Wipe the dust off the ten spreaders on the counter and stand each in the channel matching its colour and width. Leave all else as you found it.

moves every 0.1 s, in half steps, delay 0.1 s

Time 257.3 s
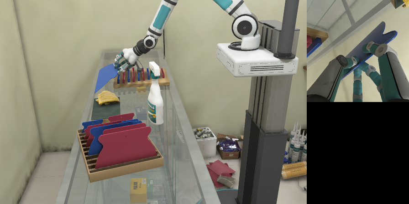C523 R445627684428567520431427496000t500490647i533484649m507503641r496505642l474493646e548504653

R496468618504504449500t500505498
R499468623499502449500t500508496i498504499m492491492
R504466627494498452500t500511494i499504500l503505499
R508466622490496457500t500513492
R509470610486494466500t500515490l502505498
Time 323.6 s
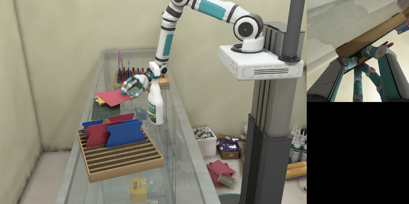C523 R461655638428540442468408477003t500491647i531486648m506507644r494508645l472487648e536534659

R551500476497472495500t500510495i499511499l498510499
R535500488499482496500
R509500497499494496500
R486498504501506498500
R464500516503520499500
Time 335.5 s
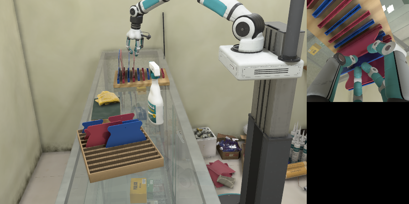C523 R465621732489599507402491482015t500486647i543486647m509513646r491513646l458486647e547522667

R495490356498460480500
R497496356497462482500
R500498355497464484500
R497502356495466488500
R495504356495468490500
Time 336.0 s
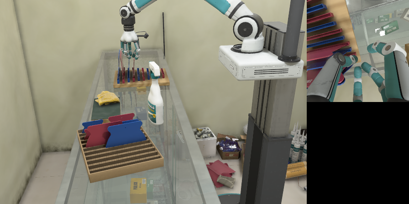C523 R464619694504600504414505449015t500486647i543486647m509513646r491513646l458486647e545512651

R497506356497470491500
R497506356496470492500
R499504357497470495500
R499504357497468495500
R501504358497468495500
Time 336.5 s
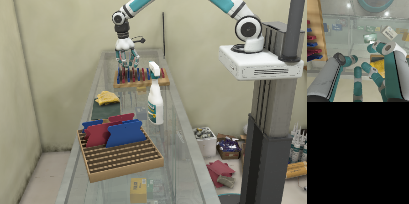C523 R463621656510599504432510427015t500486647i543486647m509513646r491513646l458486647e544508634

R503506358497468495500
R505504359497466495500
R505502359499466497500
R509504358499468497500
R511504359499468497500
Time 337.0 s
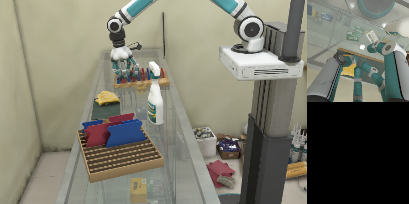C523 R463623618512599507458511410015t500486647i543486647m509513646r491513646l458486647e543508617

R511504359496468499500
R512504361496470499500
R512504361497470501500
R514504362497468501500
R515506360497466503500
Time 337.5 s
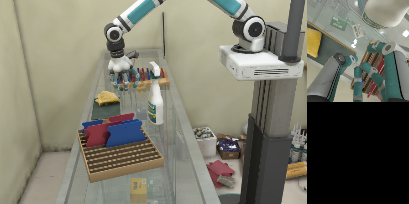C523 R466624580511599509486511402015t500486647i543486647m509513646r491513646l458486647e543511599

R515506360496466505500
R515506360496464507500
R516504362496462507500
R518508369498462508500
R518514384497464510500
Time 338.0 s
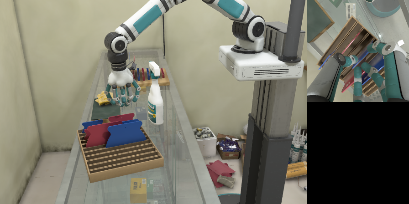C523 R469626542503599510519509402015t500486647i543486647m509513646r491513646l458486647e546519582

R513524420498474508500
R509528459498486506500
R504520487
hold
R503498503498500499500
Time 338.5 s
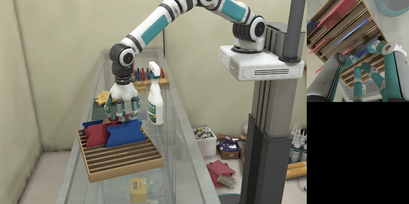C523 R471632526497600509534510406015t500486647i543486647m509513646r491513646l458486647e547524576

hold
hold
hold
hold
R500498506
R501498509
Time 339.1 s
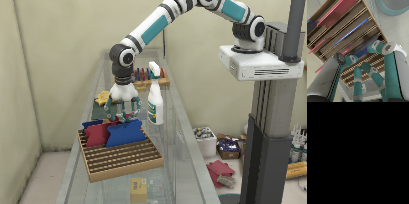C523 R471632526497600508534509406015t500486647i543486647m509513646r491513646l458486647e547524576

hold
hold
hold
R502512501496500499500
R504528499494500498500
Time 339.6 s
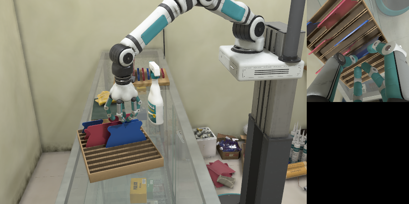C523 R471633527497600508534508406015t500486647i543486647m509513646r491513646l458486647e546524576

R505536497
R504532495
R506528495
R505526497
R504514499
